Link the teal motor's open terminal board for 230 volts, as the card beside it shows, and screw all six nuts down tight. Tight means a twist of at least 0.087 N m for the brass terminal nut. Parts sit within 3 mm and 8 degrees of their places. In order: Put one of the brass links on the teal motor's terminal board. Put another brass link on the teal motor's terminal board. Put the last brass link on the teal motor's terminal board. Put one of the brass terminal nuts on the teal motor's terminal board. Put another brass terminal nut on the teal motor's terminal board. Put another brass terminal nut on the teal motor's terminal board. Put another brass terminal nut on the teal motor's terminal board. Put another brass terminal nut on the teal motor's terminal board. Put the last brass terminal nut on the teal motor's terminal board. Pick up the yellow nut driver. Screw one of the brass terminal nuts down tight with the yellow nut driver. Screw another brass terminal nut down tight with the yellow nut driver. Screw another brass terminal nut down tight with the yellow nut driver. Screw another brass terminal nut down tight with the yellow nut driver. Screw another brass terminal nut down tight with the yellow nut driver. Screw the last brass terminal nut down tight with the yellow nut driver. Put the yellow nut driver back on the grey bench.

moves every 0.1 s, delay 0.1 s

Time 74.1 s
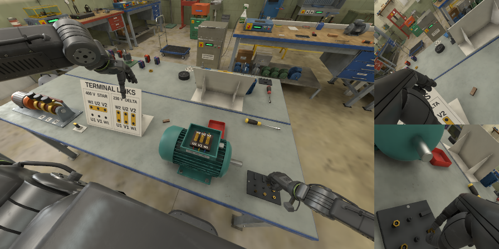C550 R598647287500600500480500598000t513530604i513548605m506537556r492535550l482534545e631561210 L450565352500600500487500401081t513510603i518411604m503410605r489410602l476412586e389522278

R482442508500496500500
R475440512500496500500
R470442515500496500500
R464446518500496500500e503490521
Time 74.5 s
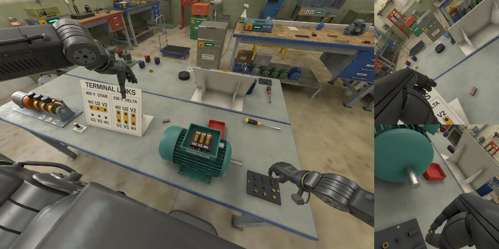C550 R592628290500600500476500597000t513530604i513548605m506537556r492535550l482534545e632555207 L450565352500600500487500401081t513510603i518411604m503410605r489410602l476412586e389522278

R460450520500496501500e502490532
R456455523500496501500
R452460524500496500500
R449465526500496500500
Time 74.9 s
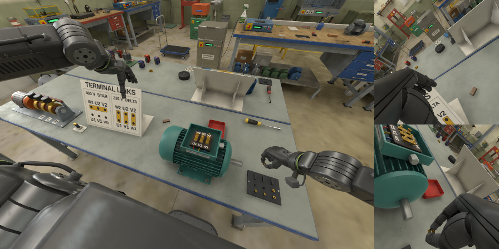C550 R578611298500600500472500596000t513530604i513548605m506537556r492535550l482534545e632552216 L450565352500600500487500401081t513510603i518411604m503410605r489410602l476412586e390522278

R446469527500496500500
R445474528
R443478529501497501500e476491568
R442484530501496501500
